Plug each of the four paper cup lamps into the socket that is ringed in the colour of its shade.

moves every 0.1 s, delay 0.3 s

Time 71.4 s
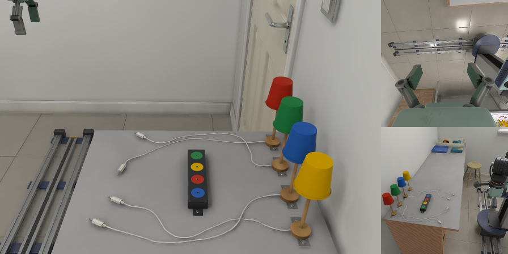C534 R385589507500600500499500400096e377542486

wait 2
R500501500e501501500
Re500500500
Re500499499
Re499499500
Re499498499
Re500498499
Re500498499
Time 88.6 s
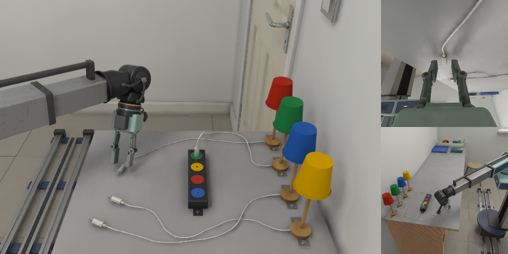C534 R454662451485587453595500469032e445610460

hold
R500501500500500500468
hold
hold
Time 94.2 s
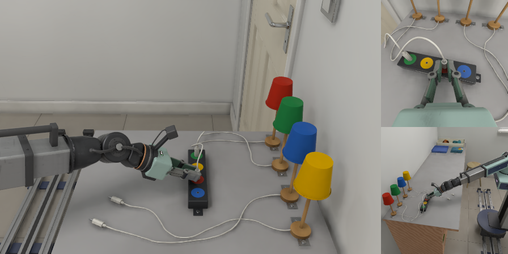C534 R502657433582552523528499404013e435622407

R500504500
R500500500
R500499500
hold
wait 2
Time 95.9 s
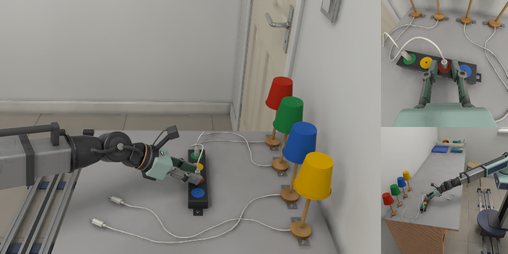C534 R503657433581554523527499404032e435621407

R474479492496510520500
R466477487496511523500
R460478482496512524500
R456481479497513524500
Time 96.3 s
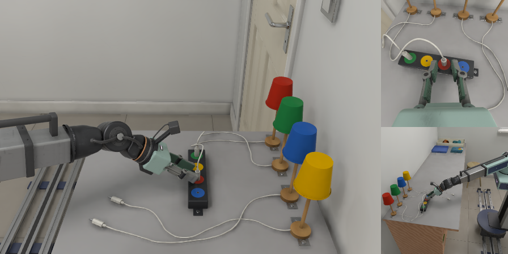C534 R500654432576562516521500402032e436616409

R454485476498513524500
R453489475499513524500
R454493473500512524500
R454497473501512524500
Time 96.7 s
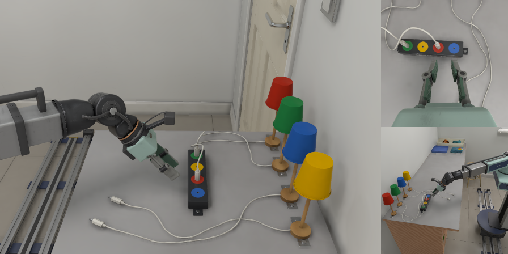C534 R488647427560580505508500400032e433602410

R455501472501513524500
R456505471502513524500
R458509471503513524500
R459512472504513524500
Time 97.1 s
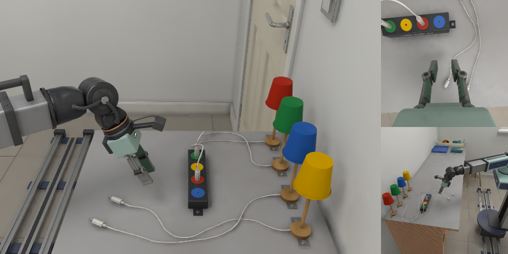C534 R473645418537593498495500400032e431593407

R461516472505513524500
R464520474505513524500
R468523477506513524500
R475522482507512523500
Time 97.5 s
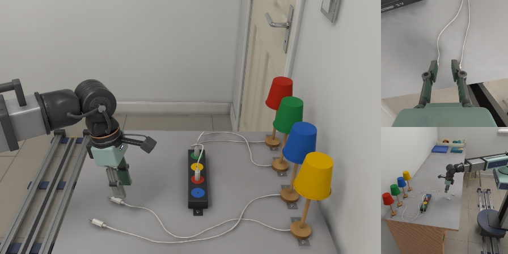C534 R460648409512599498481500402032e431591399

R482520486508512523500
R489516490508511521500
R495512494508510518500
R498508496506508513500
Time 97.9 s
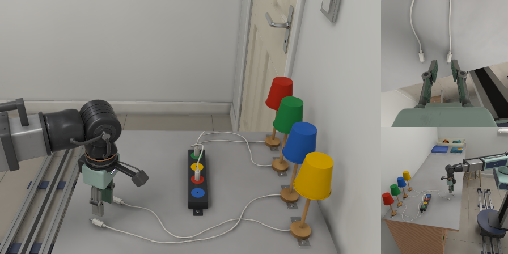C534 R450655402487599505468500405032e434596390

hold
hold
R500501500500501502500
R500501500500500501500
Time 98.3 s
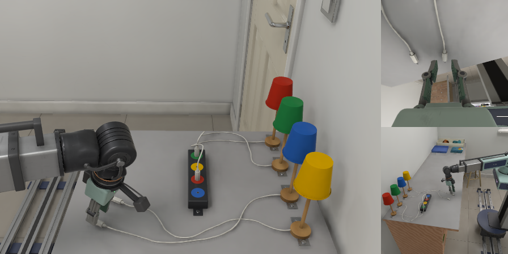C534 R448658400470594514458500409032e441602383

hold
R500500500
hold
hold
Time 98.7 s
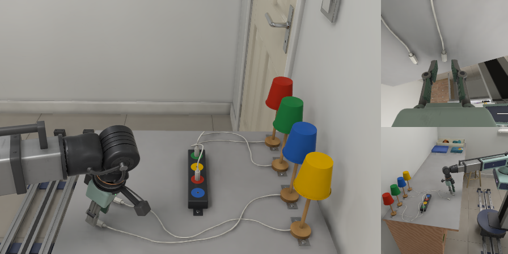C534 R448659400468593515457500410032e443603382

R501504500503500506500
R502509499506500512500
R503513499508500515500
R503515499508500515500
R502513499
R501511499503500506500
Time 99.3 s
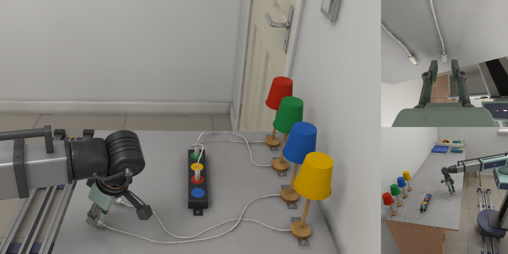C534 R448660400461590519457500410032e446605381

R500507500
hold
hold
R500501500500500500468
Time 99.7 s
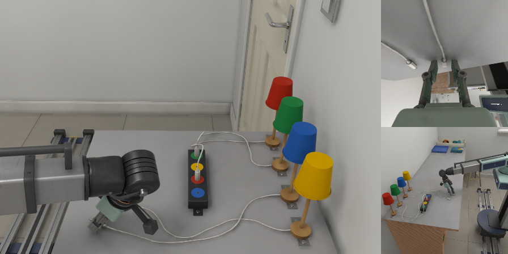C534 R449664399451584524457500410032e453612378

hold
hold
hold
hold
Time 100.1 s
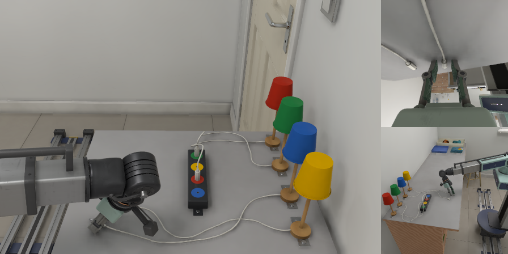C534 R449665400451584524457500410030e453613378

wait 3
R502492501498499495500
R505484503495498490500
R511473505492497484500
R517466508491496480500
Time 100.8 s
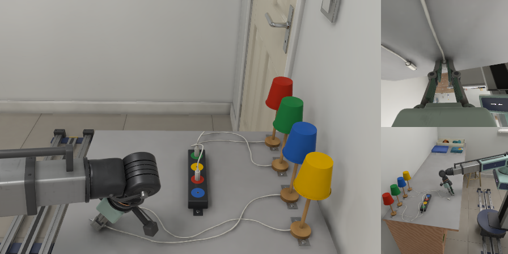C534 R449665399451584524457500410013e453613378

R525463510490495478500
R531464512490495477500
R536467514490495476500
R539471515490496476500
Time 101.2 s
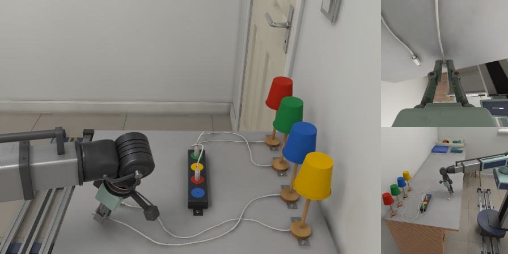C534 R452658401463591517459500409013e449604383

R541475516491496475500
R542479516491495475500
R542483517491495475500
R543486516491495475500
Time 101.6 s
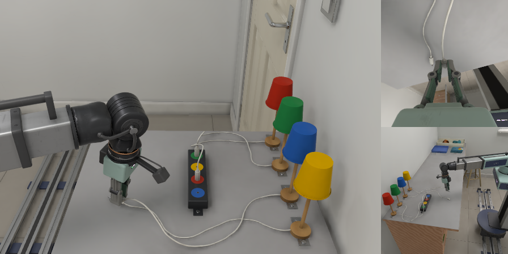C534 R462648405486599505464500407013e447591392

R542490517492495475500
R543492516492495475500
R542496516493495475500
R542500516493496475500
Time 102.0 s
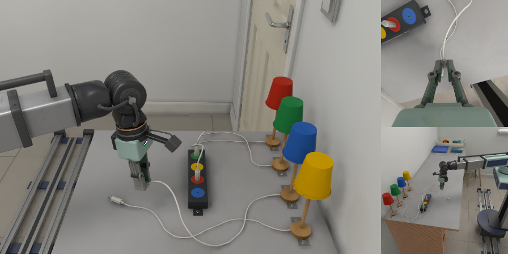C534 R475642410513599495469500405013e445586401

R541505516494496475500
R539510516494495475500
R536515514494495475500
R530520512494495475500
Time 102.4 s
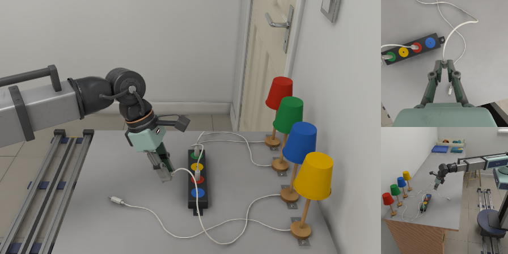C534 R489640415539591489474500403013e445589409

R521523509494496475500
R512524507495496476500
R504521505496496479500
R499516503497496483500
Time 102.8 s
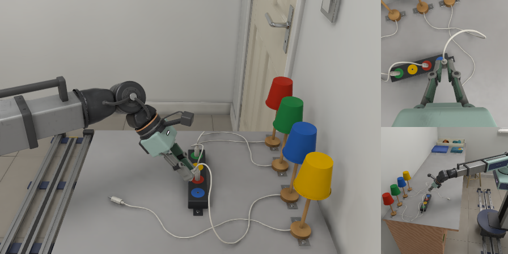C534 R500644420563577486478500402013e444599414

R497510502498497489500
R498506500499498493500
hold
hold
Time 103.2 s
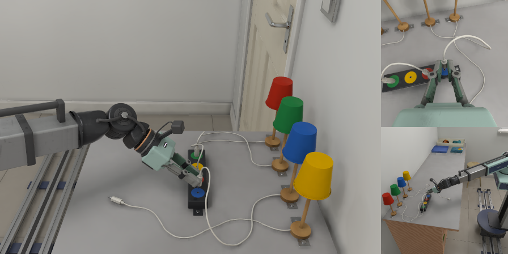C534 R503651422580559485482499402013e438613416

hold
hold
R500503500
R500506500
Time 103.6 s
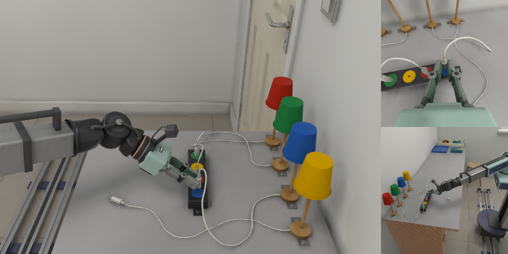C534 R503652422583554487484500401013e435617415

R500509500
R500510500
R500512500
R500513500
R500514500
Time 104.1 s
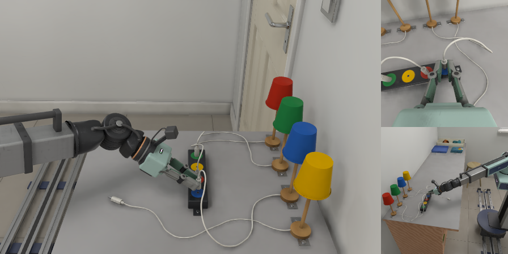C534 R503653422583554486484500401013e435618415

R500514500
R500513500
hold
R500508500501501502500
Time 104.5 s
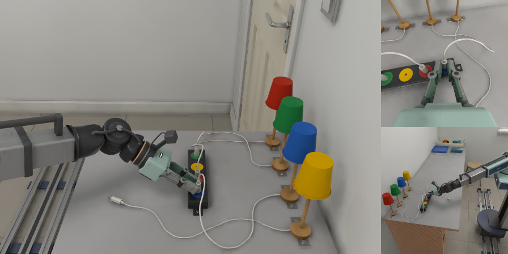C534 R503656422584553487484500401013e435621416

hold
hold
hold
R500504500
R500500500
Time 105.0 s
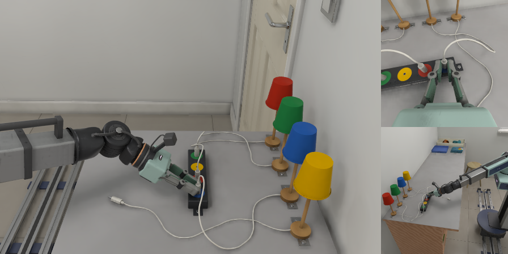C534 R503658422584552486484500401013e435623416

R500499500
hold
hold
hold
hold
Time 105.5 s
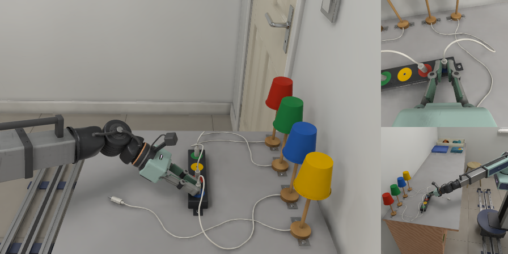C534 R503658422584553486484500401013e435622416

hold
R500499500
hold
hold
R500498500500500500519
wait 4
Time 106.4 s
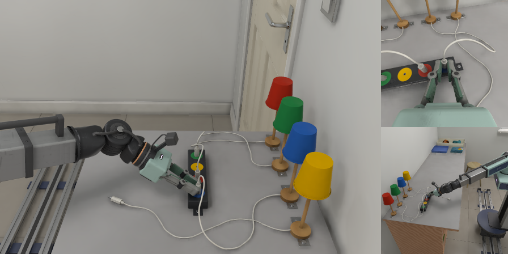C534 R503658422583554486484500401013e435622416

R500501500
hold
hold
hold
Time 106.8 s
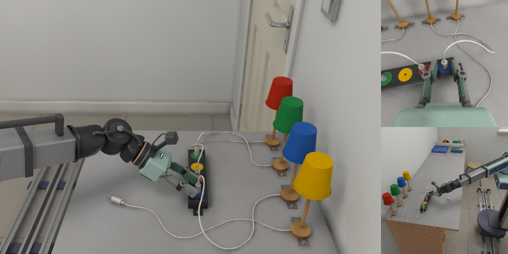C534 R503657422583554486484500401032e435621416

hold
R500501500
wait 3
R497496500501501505500
R493491501502502511500
R485484502503504518500
R478480502505505522500
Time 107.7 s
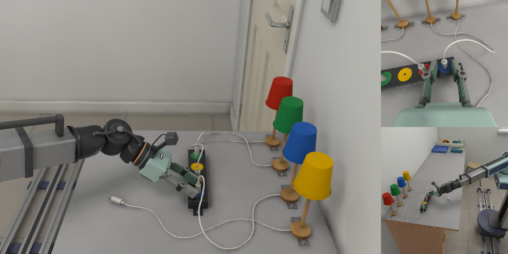C534 R503657422583554486484500401032e435622416

R469477503506505525500
R462477502506505526500
R456480501506505526500
R454484500507505526500
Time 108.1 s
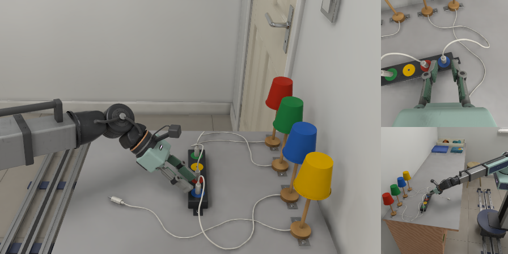C534 R498653422571568485479500402032e437612417

R453489498507506526500
R453494497508506526500
R453500495508506526500
R454505495508506525500
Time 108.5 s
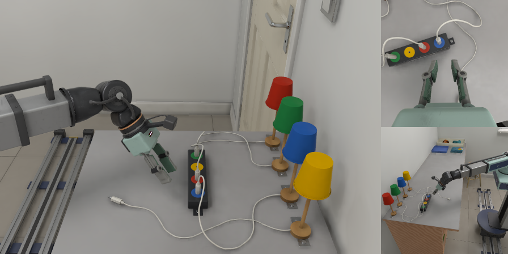C534 R485646422549586487474500404032e436598416

R456512494508506525500
R459517494509506525500
R464522494510506525500
R470524495510506525500
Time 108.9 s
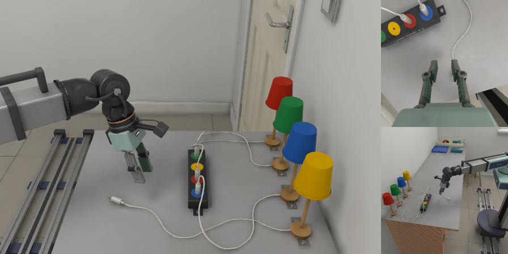C534 R470646421523597493467501405032e436591412

R477524496510505525500
R485521497510505524500
R491516498510505522500
R496511498509505520500
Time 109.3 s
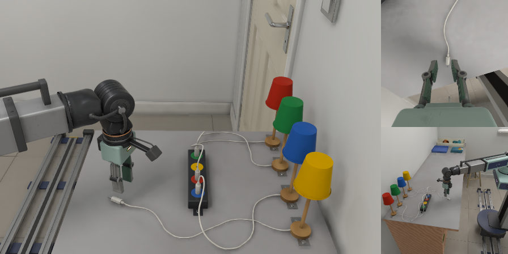C534 R459653419496600502461500408032e439595406

R498507499507504514500
R500505499505502509500
hold
hold
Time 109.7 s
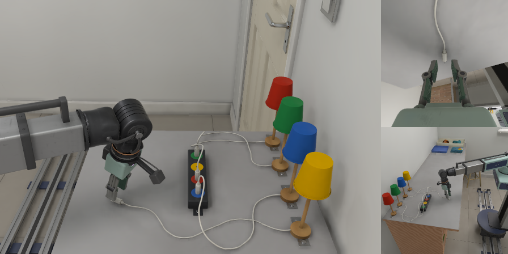C534 R456658418473595513456500410032e448601400

hold
hold
R501504499503500506500
R502508499505500512500
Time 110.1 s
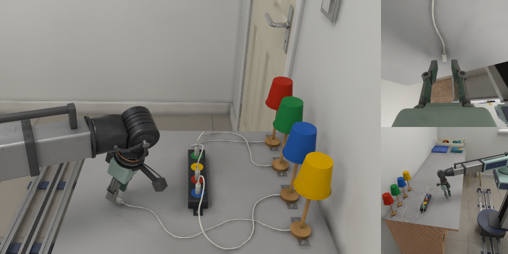C534 R456659418468593516455500411032e451604398

R503513499507500516500
R503515499507500515500
R502514499505500511500
R501511499503500506500
R500507500
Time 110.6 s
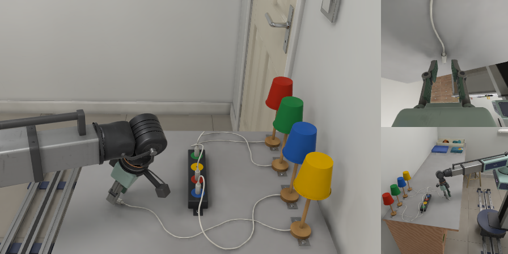C534 R456661418459589520455500411032e457607396

hold
hold
R500500500500500500468
hold
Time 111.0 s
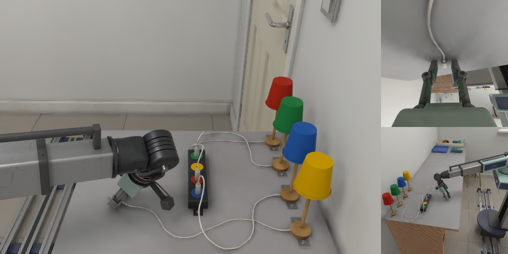C534 R457665418451584524455500411032e462614395

hold
hold
hold
hold
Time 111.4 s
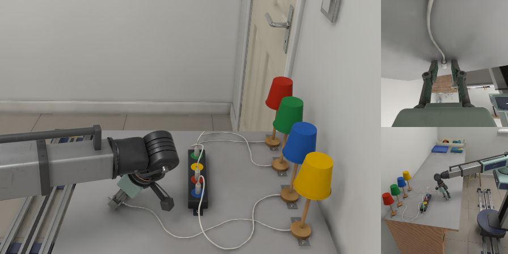C534 R457665418451584524455500411024e462614395

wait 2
R502493502498499495500
R504484504495498490500
R509472507492496484500
R514464510490496480500
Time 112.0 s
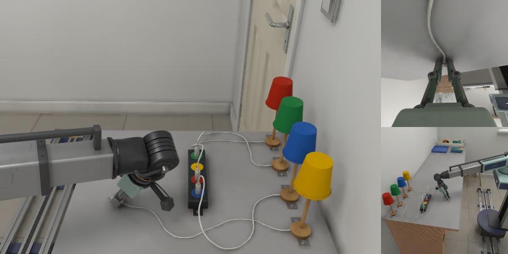C534 R457665418451584524455500411013e462614395

R522459513490495477500
R527458516490495476500
R532461518490495476500
R535464520490495476500
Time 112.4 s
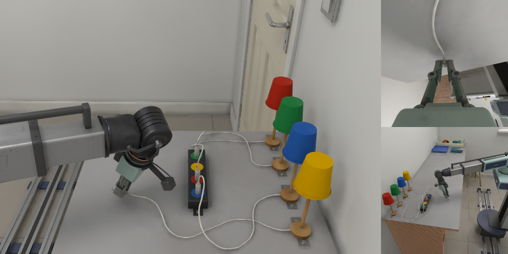C534 R460657420465592515459499409013e458604399

R537468521490495476500
R538471522491495476500
R539476523491495476500
R540480523492495475500
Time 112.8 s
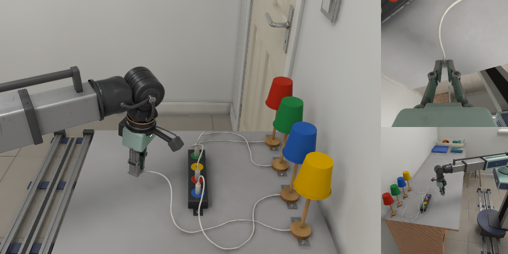C534 R469644426490599504464500407013e454590410

R540484523492495475500
R540489523492495475500
R540495523493495475500
R539502523493495475500
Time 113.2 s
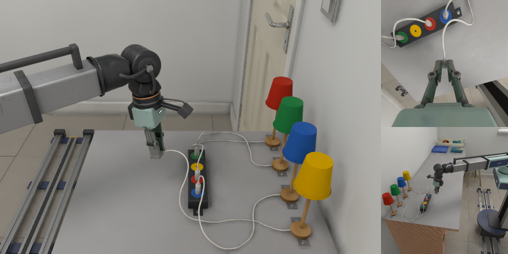C534 R482637433516599494469500405013e452582421

R537510522493495475500
R534518521493495474500
R527527518494495474500
R519533514494495474500
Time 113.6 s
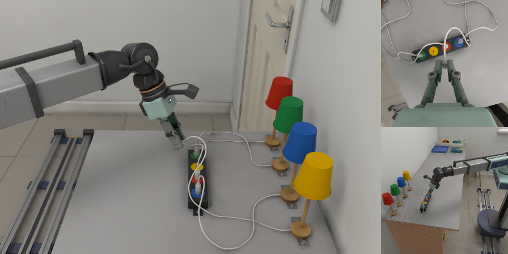C534 R494635440542590488474500404013e451584431

R510534509495495475500
R503531506495495477500
R498525504496495480500
R496518502497496483500
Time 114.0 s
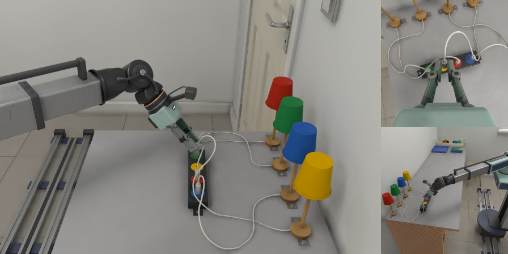C534 R503643446566574485478499402013e447598438

R496511501498497488500
hold
R499503500
R500502500500500499500
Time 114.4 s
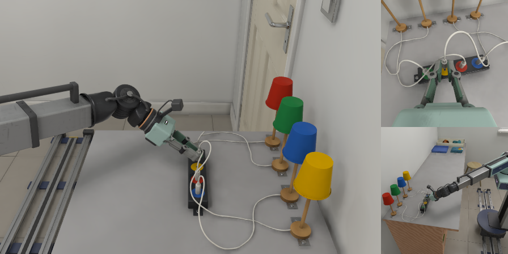C534 R503651447581557486483500401013e439614439

hold
hold
hold
R499502500
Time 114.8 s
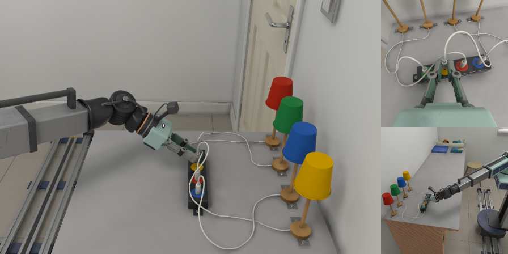C534 R502652447583554487484500401013e436618438

R499504500499500501500
R499507500
R500509500
R500511500
R500512500
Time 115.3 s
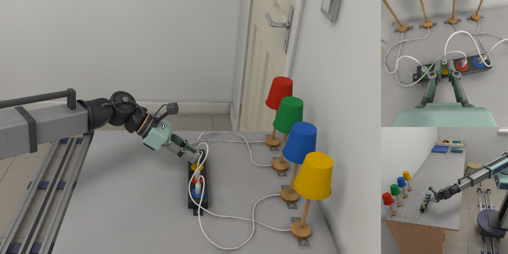C534 R502653447583554486484499401013e436618438

R500514500500500500500
R500515500
R500513500
hold
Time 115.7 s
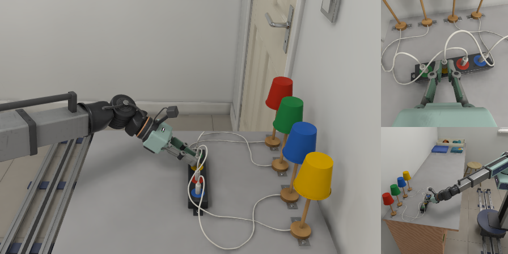C534 R502656447583554486484499401013e436620439

hold
R500508500
hold
hold
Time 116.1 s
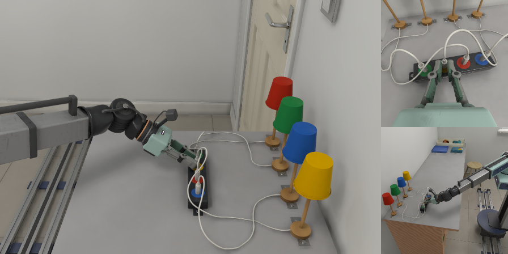C534 R502657447584552486484499401013e436623439

R500503500
R500500500
R500499500
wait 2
R500499500500500500519
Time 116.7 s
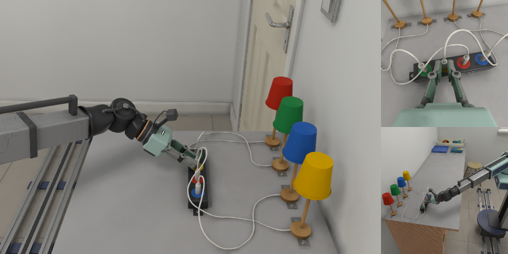C534 R502657447584553486484499401013e436623439

hold
hold
hold
hold
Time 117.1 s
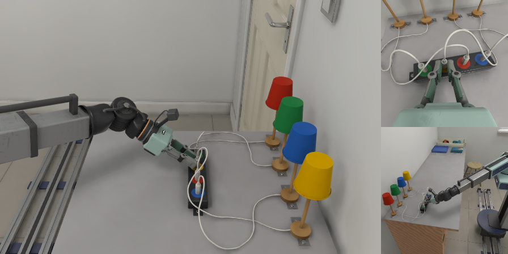C534 R502657447583554486484499401014e436622439

hold
R493494501500500502500
R484487503500500504500
R473471505501500508500
R465457506502500513540
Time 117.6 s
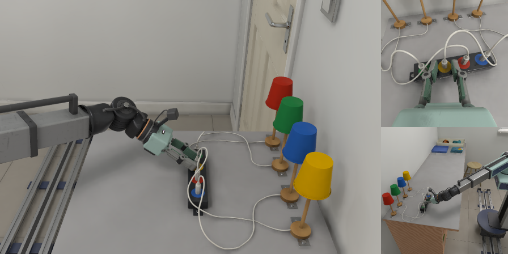C534 R502657447583554486484499401032e436622439

R465446506503500517540
R468442505503500519540
R476448505502500515540
R484459503501500510535
